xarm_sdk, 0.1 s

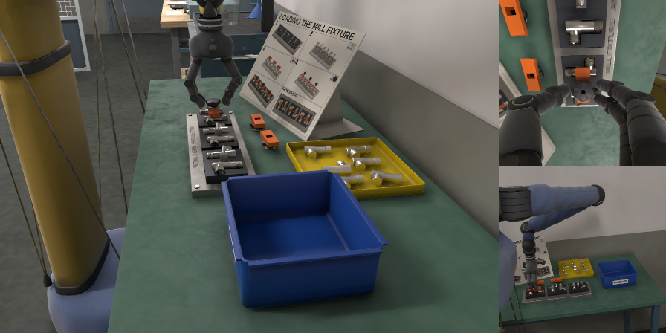R 409 -193 92, 0 0 -100, -100 -6 0, 43, tips 0 -34 176, 15 32 178, -15 32 178. Base. Camera 485 -1256 456, 2 88 -47, 100 -2 0
arm.set_servo_cartesian([408.6, -193.1, 92.0, 179.7, 0.0, -86.5])
arm.set_gripper_position(240)
arm.move_thumb(0.0, -33.7, 176.4)
arm.move_index(15.2, 31.9, 178.3)
arm.move_middle(-15.2, 31.8, 178.2)
base.move(0.0, 0.0, 0.0)

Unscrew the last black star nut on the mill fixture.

arm.set_servo_cartesian([408.3, -193.3, 92.3, 179.6, 0.1, -110.7])
arm.move_thumb(0.0, -33.8, 176.4)
arm.move_index(15.2, 31.7, 178.3)
arm.move_middle(-15.2, 31.7, 178.2)
base.move(0.1, 0.0, 0.0)
